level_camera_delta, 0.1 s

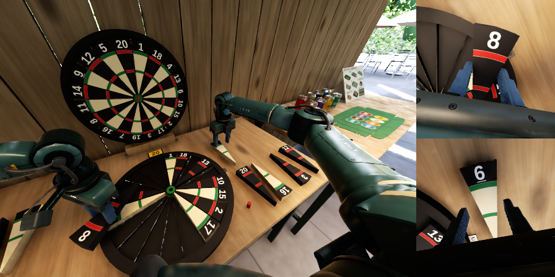R 66 411 536, 1 100 -1, 86 0 51, 57. L -272 369 176, -5 100 -7, -96 -3 28, 42. Base. Camera 1274, 0 58 81, 100 0 0

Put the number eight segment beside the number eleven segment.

R500500500 L527511506499533498494 B500500500
